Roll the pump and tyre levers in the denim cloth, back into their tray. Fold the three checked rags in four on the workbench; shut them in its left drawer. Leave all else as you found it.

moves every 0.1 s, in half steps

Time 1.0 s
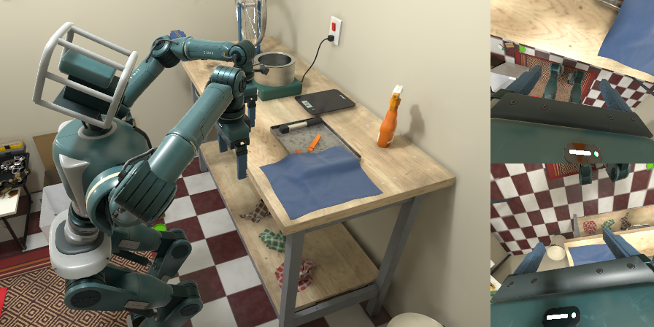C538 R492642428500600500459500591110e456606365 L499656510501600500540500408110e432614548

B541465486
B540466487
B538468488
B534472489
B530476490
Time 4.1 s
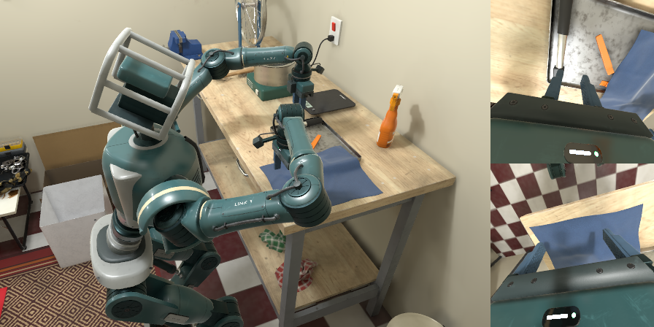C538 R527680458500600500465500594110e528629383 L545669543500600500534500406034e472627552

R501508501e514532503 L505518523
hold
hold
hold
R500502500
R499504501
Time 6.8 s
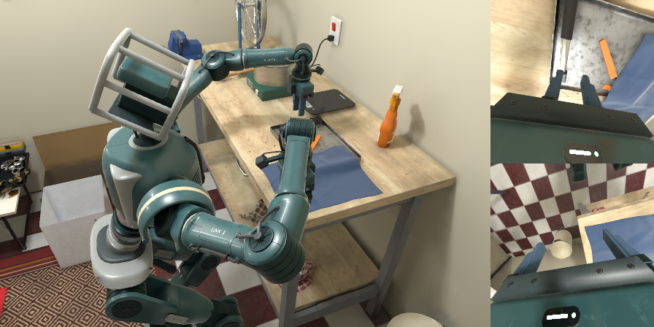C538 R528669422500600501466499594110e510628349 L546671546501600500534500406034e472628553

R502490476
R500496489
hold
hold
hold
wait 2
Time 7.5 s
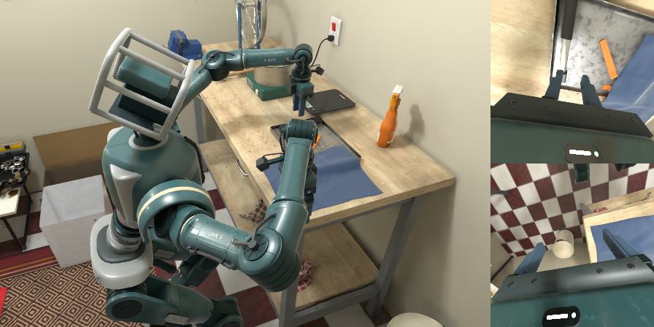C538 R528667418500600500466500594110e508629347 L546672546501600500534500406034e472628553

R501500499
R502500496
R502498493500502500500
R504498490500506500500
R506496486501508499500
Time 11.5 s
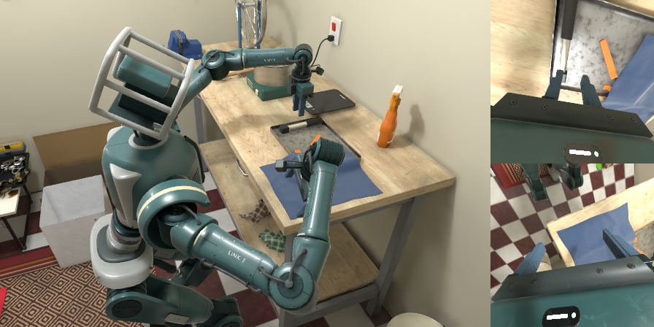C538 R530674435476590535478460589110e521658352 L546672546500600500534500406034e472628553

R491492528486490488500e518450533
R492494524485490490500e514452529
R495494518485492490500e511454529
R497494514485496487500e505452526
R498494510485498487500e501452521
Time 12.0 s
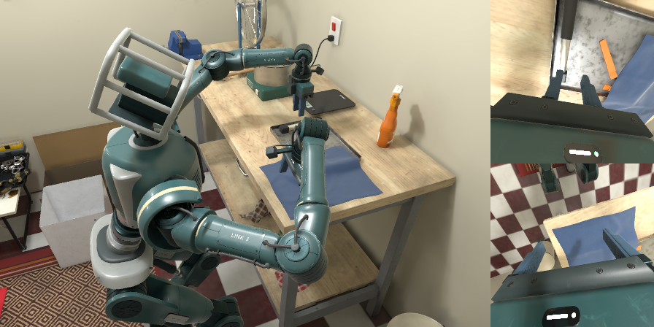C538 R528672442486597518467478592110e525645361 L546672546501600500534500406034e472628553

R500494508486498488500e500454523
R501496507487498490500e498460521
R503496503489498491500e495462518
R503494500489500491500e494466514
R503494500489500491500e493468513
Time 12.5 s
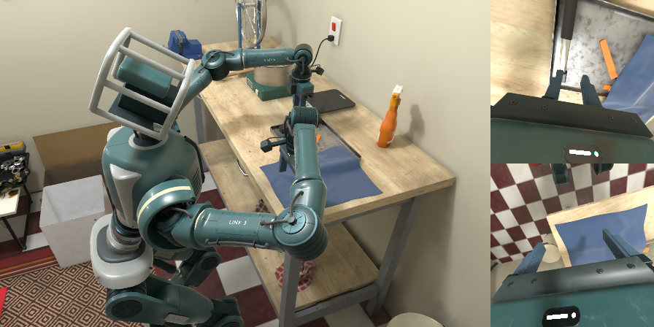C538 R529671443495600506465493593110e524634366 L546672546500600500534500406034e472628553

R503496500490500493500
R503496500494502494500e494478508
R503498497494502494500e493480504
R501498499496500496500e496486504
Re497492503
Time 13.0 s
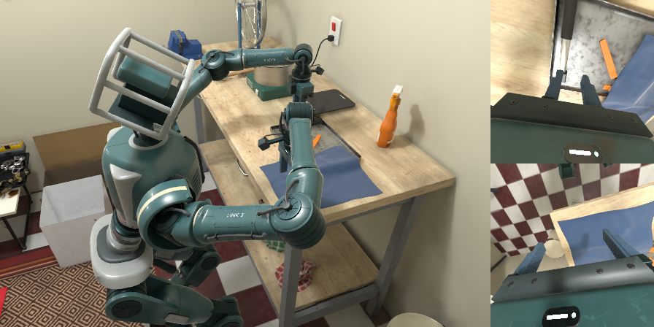C538 R529670442500600500465500594110e523628368 L546672546501600500534500406034e472628553

R500498500
hold
hold
R500502500 L500500500499500501494
R500508506 L503504503
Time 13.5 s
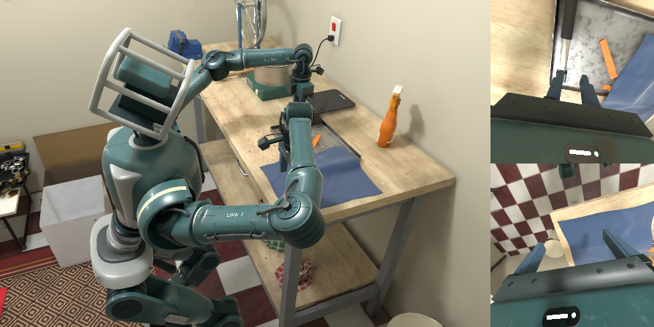C538 R529670442500600501465499594110e522627368 L546672546500600500534500406028e472628553

R498516516 L506510506
R497528531499500499500 L507518513
R496540545 L508526517
R496550556 L512532521
R493554559 L514536523
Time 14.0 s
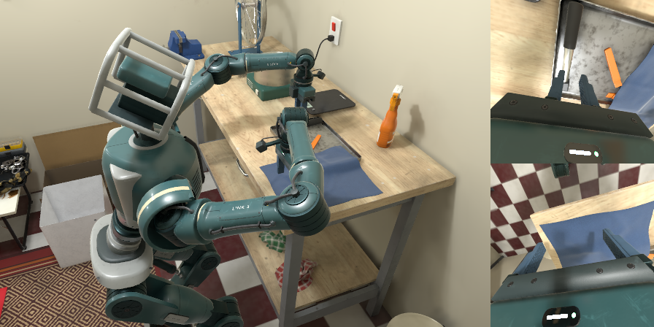C538 R528680454500600500465500594110e526629377 L549678550500600499534500406028e474632553

R495556555 L512536521
R496552548 L510536519501498501500
R498538530500500500500e508506531 L505530511
R498524513 L504524504
R498516504 L501520501
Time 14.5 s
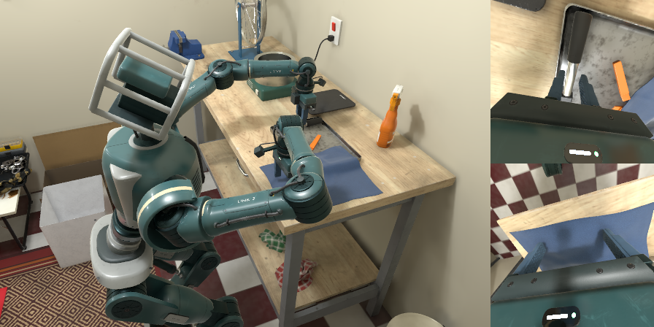C538 R527691462500600499465501594110e530632388 L551686554499600500535500406028e476637553

R500516500 L501520501
R500516500 L501522501
R500516500 L500520500
R500514500 L497518500
R500512500 L499516501
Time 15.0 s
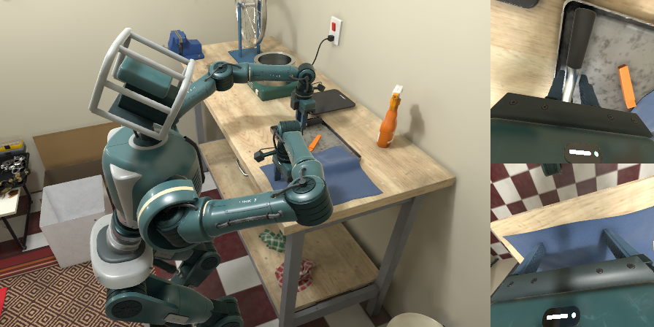C538 R527695463500600500465500594110e531634388 L551692554499600500535500406028e476639554

R500510500 L500512500
L501508499
hold
hold
L501502501500500500493
L501500501
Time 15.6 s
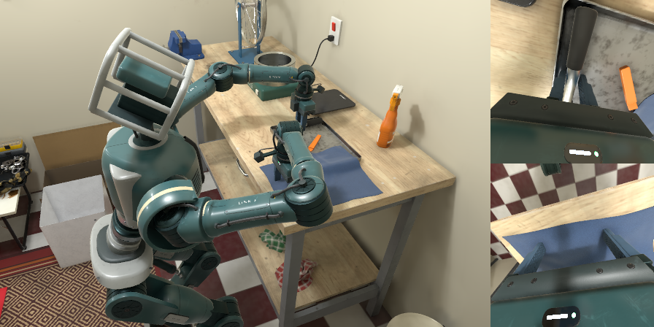C538 R527695463500600500465500594110e531634388 L551693554499600500535500406025e476640554

R500508497 L501500501500500500493
R497506494 L500500500500500500493
R496506490 L500500500
R496506487 L500500500500500500493
R495506486
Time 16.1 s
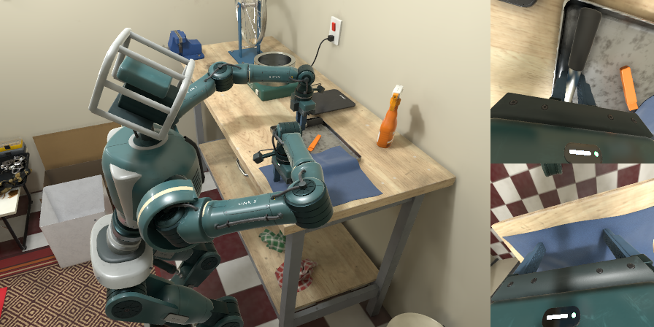C538 R527695461500600500465500594110e531634386 L551693554499600500535500406020e476640555

R495506486
R495506486
R495506486
R493506487
R493506487
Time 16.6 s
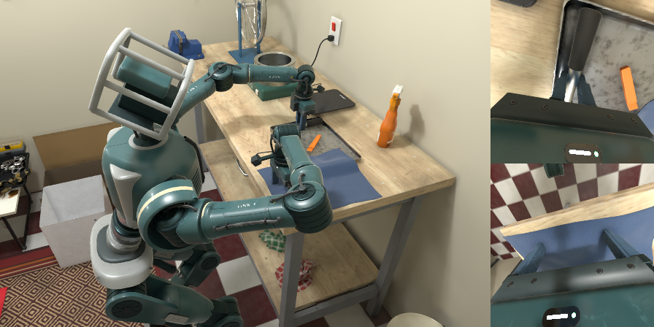C538 R525695458501600500465500594110e530634383 L551693554499600500535500406020e476640555

R496506487
R496506487
hold
R497506494
hold
R499506496
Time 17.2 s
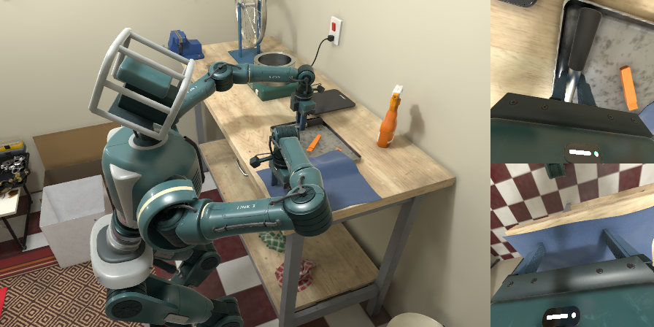C538 R524695456500600500465500594110e530634381 L551693554499600500535500406020e476640555

hold
hold
R499500496 L500492500
R499492496 L501484499
R500478494 L500472497
R500464494 L500462497
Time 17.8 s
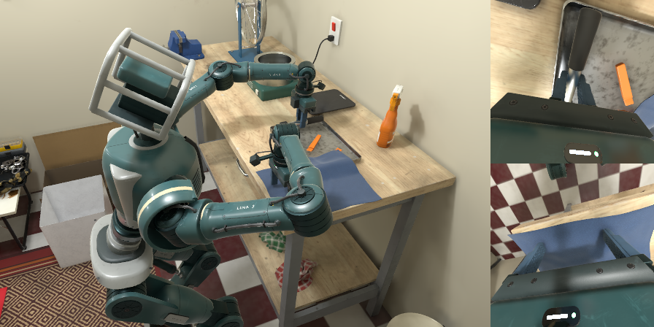C538 R524693455500600500465500594110e529633381 L551690554499600500535500406020e476638554

R500456492e489476491 L499452496
R499452487500502500500 L499450490
R502458479500506500500 L498456480500494500500
R503468472500510500500 L496466467500488500500
R506476469500518500500 L495476455500480500500
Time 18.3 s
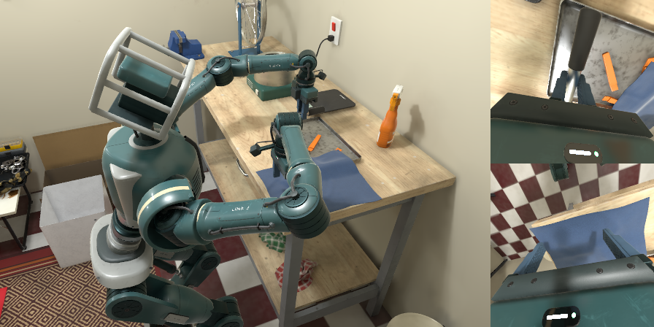C538 R525681450500600500471500596110e526629375 L550677548500600500541500409020e476633551

R505484468500526500500 L495488449500472500500e496478490
R506492463500530500500 L495496443500468500500
R508494459500530500500 L493500438500466500500
R509496458500528500500 L493500435500466500500
R509496458499528501500 L493500435499468501500
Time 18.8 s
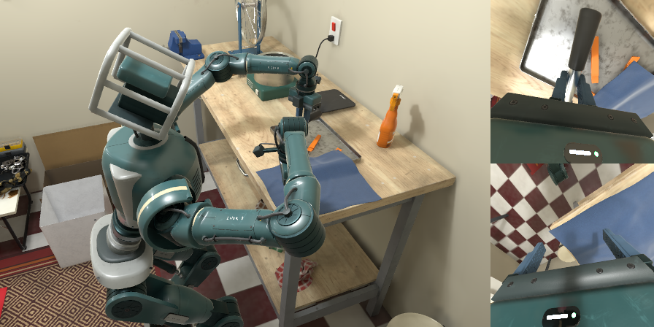C538 R527679439500600500499500600110e522630365 L548677531500600500567500426020e475628549

R509496458499530501500 L493500435499468501500
R509496458500530500500e478502463 L494502436500468500500
R508496456499528499500 L494502436500468500500
R508496456500528500500 L493500438500468500500
R509498458500528500500 L493500435500468500500
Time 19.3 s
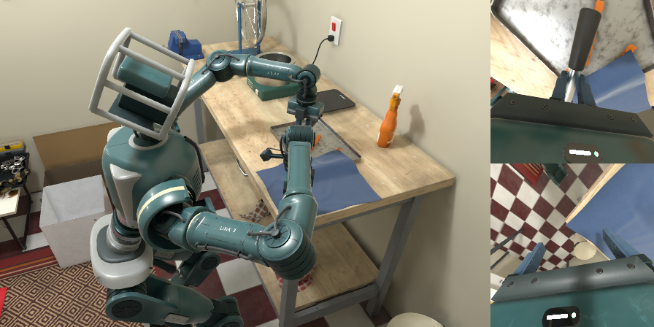C538 R529678427500600500526500596110e516632355 L546677513499600500587500450020e477625543

R509498458500528500500 L493502435500466500500e508482470
R508496456500530500500 L494502436500466500500
R509496455499530499500 L494500436500468500500
R509496458499528499500 L494500436500468500500
R509496458500528500500 L493502438500468500500
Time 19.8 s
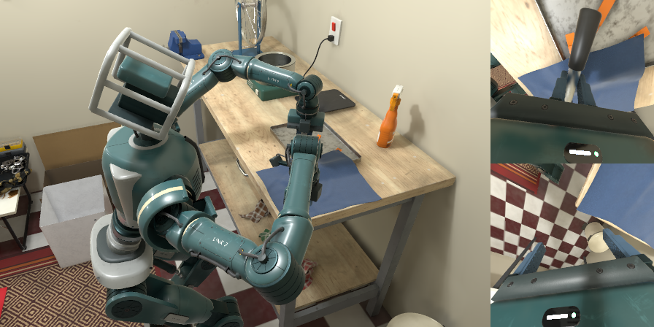C538 R532677416501600500550500587110e511636346 L545677497499600500597501477020e480621535

R509496458500528500500 L491502436500468500500
R508496456499528501500 L493500435500468500500
R508496456499528501500 L494500436500468500500
R509498458500530500500 L494502436500468500500
R509498458500530500500 L494502436500468500500e505488453
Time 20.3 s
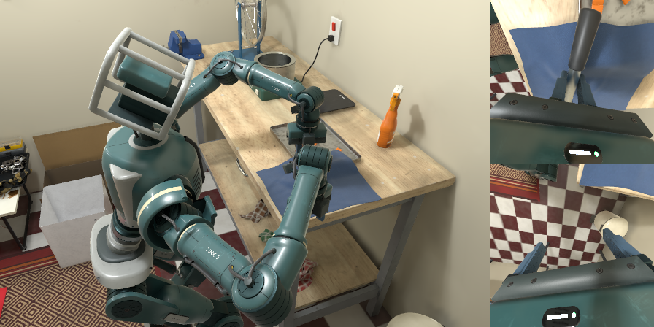C538 R534676403500600500574500567110e505642339 L542678477499600500599501511020e483619524

R509496458500528500500 L493502438500466500500
R508496456500528500500 L495506446500468500500
R508496459499528499500 L495512455499470499500
R506498475499524499500 L496518465499480499500
R502498493500518500500 L498524474
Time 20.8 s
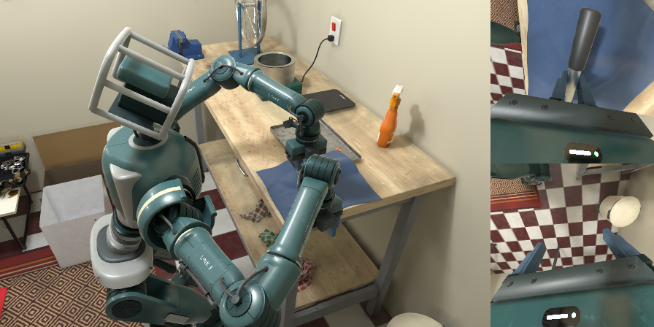C538 R536675394501600500588500547110e500646334 L541681465500600500594500535020e484618514

R500500500500514500500 L499530487
R500500500500514500500 L500532494
R500500500500514500500 L500530497
R500500500500512500500 L499528499
R500500500500508500500 L500520500
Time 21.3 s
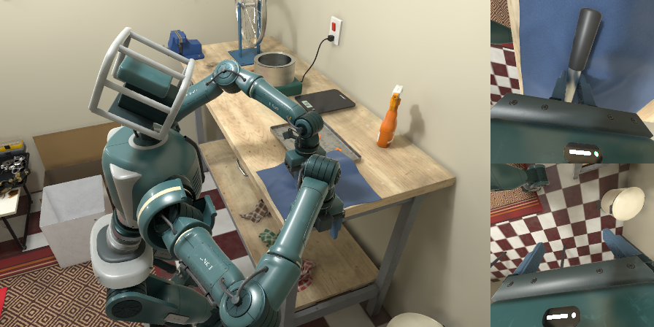C538 R536675394500600500593500535110e500646334 L541690463500600500594500535020e486621513

L500512500
R500500500500502500500
hold
L500500500
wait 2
L500502500501500501500
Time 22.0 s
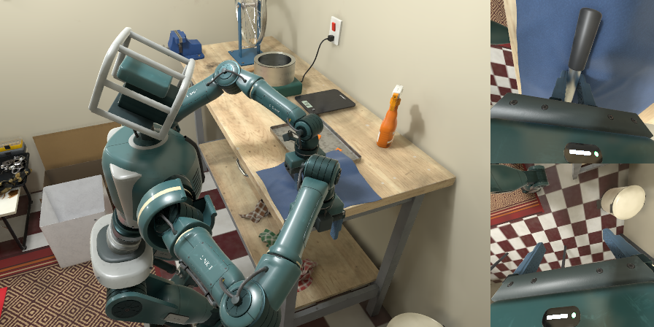C538 R536675394500600500594500534110e500646334 L541691463500600500594500535020e486622513

L500506500
L499512501
L499514501
L499512501
L499508499
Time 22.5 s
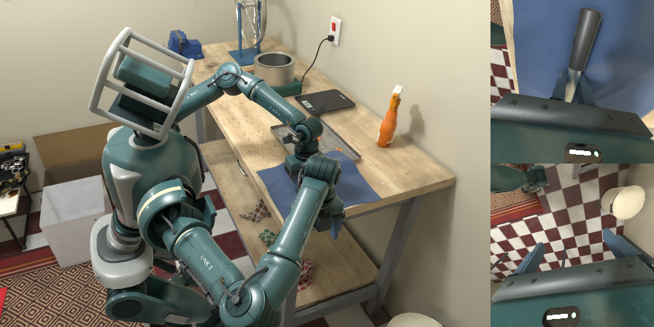C538 R536675394500600500594500534110e500646334 L541694463499600500594501535020e487623513

L500504500
hold
hold
hold
L500502500503500500511
hold
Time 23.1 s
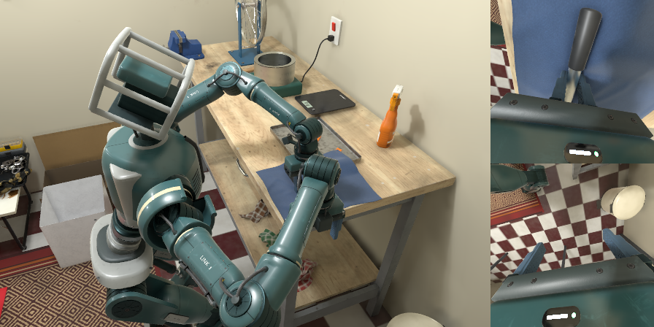C538 R536675394500600500594500534110e500646334 L541694463500600500594500535021e487623513

hold
L500502500500500500500
hold
hold
L501496501
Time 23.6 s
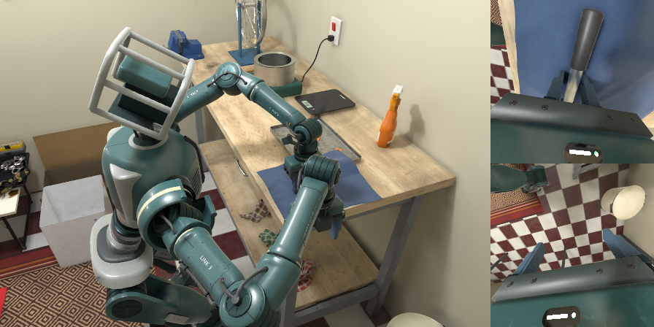C538 R536675394500600500594500534110e500646334 L541694463500600500594500535031e487623513

L501488501
L500474500
L500462500
L501456501
L501452507e489480497
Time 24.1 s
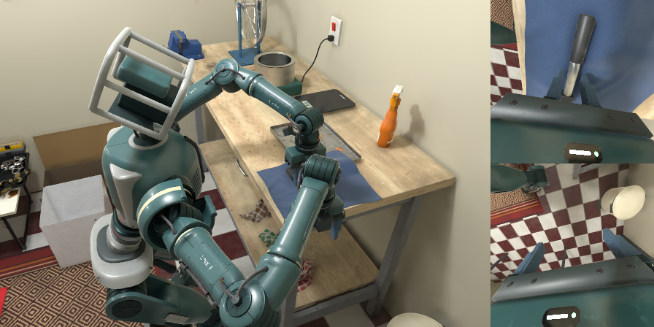C538 R536675394500600500594500534110e500646334 L541685464500600500594500534031e486620513

Re497492500 L507458521500506500500e489484505
L511466537500514500500
L517478556500522500500
L523488570500530500500
L523496575499532501500
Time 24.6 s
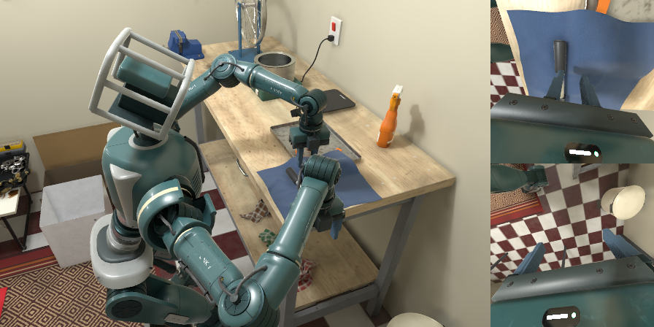C538 R536675394500600500594500534110e499645334 L545678478500600500599500516031e484619519

L524496580500532500500
L525496581500532500500
L525496578500532500500
L525498578500530500500
L524498580500530500500
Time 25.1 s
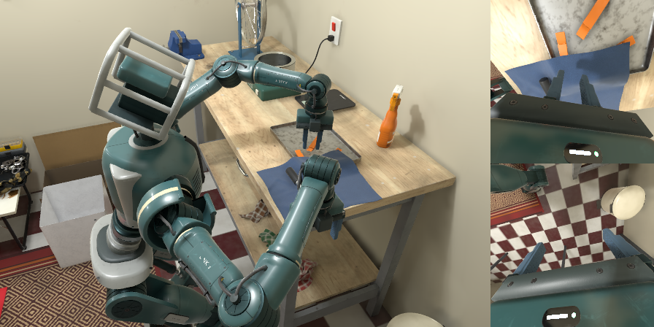C538 R536675394500600500594500534110e499645334 L552677497500600500599500488031e484624530

L525498581500532500500
L524498580503532500500
L523498575501532499500
L523500573500532500500
L519508560500524500500
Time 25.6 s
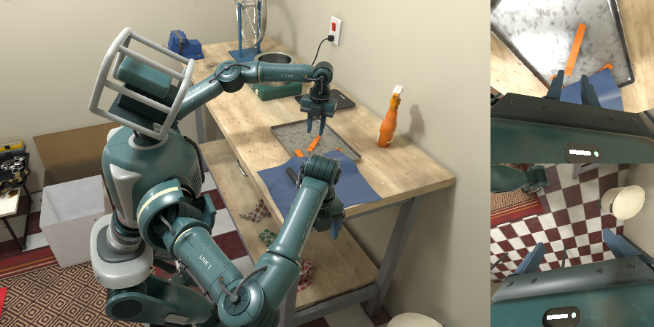C538 R536675394500600500594500534110e499645334 L559677521499600500590500457031e485630534

L515516541500516500500
L508524523
L504530510
L503524503501500499500
L501514501e499498501
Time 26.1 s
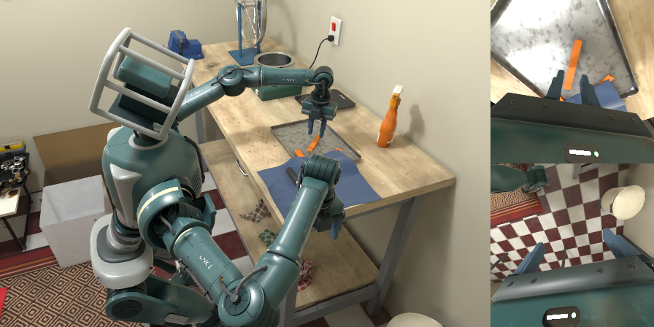C538 R536675394500600500594500534110e499645334 L560683525500600500588500452031e486634535

L500506500
hold
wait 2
L500502500
L499506501
L499512501
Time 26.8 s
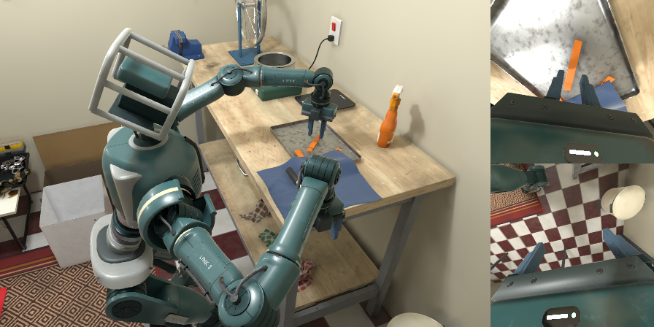C538 R536675394500600500594500534110e499646334 L560684525500600500588500453031e486634535

L499516499
L499520499
L500522500
L500524500
L499522499
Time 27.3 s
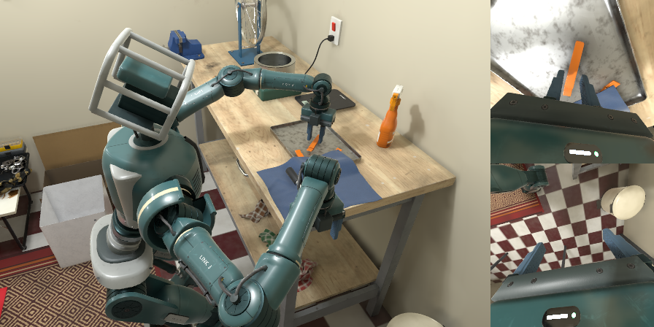C538 R536675394500600500594500534110e499646334 L560689525500600500588500452031e486636537

L500520500
L499516501
L499512501
L500508500
hold
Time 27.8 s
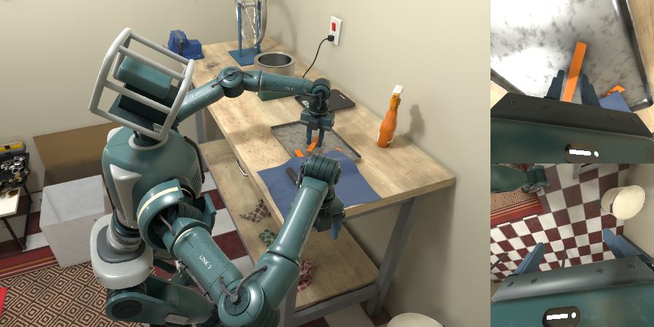C538 R536675394500600500594500534110e499646334 L560693525500600500588500453031e486637538

hold
L500504500500502500497
hold
hold
L501504499499500501497
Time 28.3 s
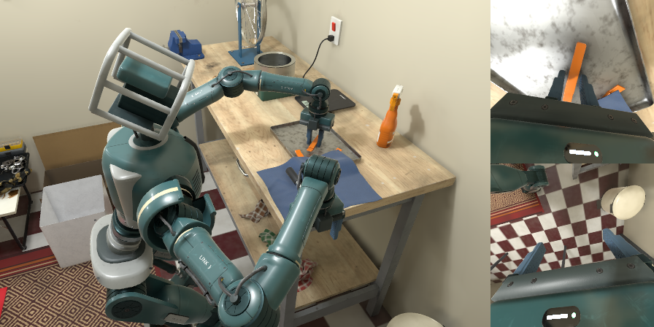C538 R536675394500600500594500534110e499646334 L560693526500600500588500452025e486637538

hold
L499504499500500500497
hold
L500504500500500500497
hold
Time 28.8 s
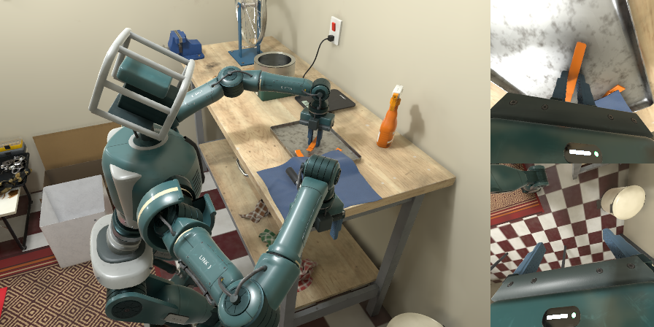C538 R536675394500600500594500534110e499646334 L560693525500600500588500452019e486637538

L501504499500500500497
hold
L500504500499500501497
L500504500499500501497
L500504500500500500497
L500504500500500500497
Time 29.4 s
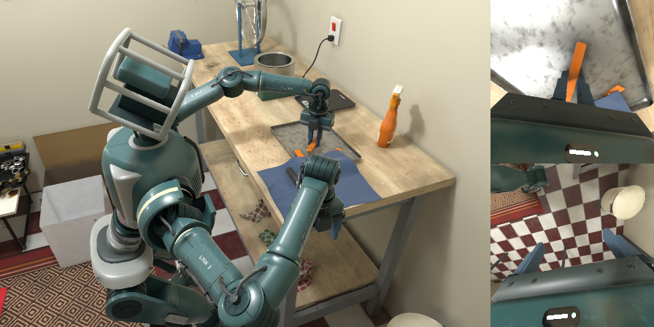C538 R536675394500600500594500534110e499646334 L560693525500600500588500452017e486637538

L500504500500500500497
L500504500500500500497
hold
L500504500501500501497
L500504500501500501497
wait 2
L500498500
L500490500
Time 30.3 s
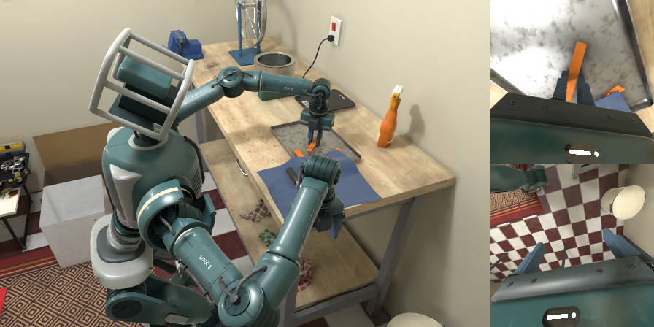C538 R536675394500600500594500534110e499646334 L560693525500600500588500452017e486637538

L500474497
L500460497
L497454494
L495454489
L489460474500492500500
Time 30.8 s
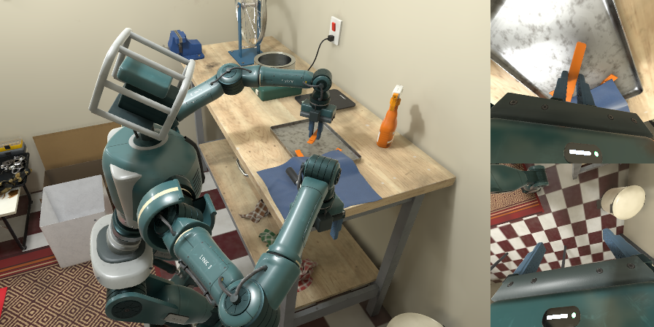C538 R536675394500600500594500534110e499646334 L559683524500600501588500452017e485633536

L481468457500482500500
L473482440500476500500
L469494430499472501500e486468497
L468498423499468501500
L466498422500468500500
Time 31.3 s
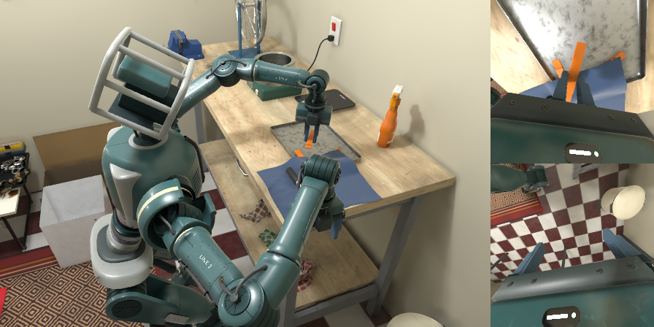C538 R536674394500600500594500534110e499645334 L553679510500600500596500471017e482625535

L465500420500468500500
L465500420500468500500
L465500420499468501500
L465500420499470501500
L466498422499470499500e495474463
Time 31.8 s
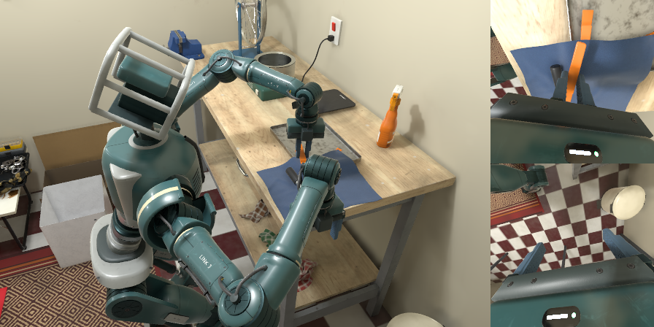C538 R536675394500600500594500534110e499645334 L542679485499600500600501504017e481619528

L466500422500468500500
L468502423500468500500
L470506429500470500500
L477514447500476500500
L485522464500486500500
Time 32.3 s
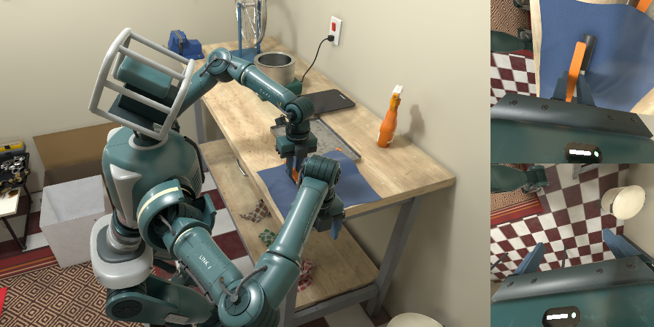C538 R536675394500600500594500534110e499646334 L534680466500600501595500532017e480614518

L491530479499494501500
L496534487
L499534496
L499532499
L500532500
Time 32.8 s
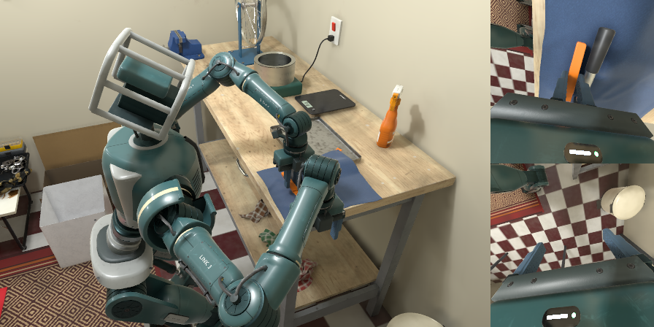C538 R536675394500600500594500534110e499646334 L532689463499600500594501534017e483617516

L501528499
L501518499
L500512500
hold
hold
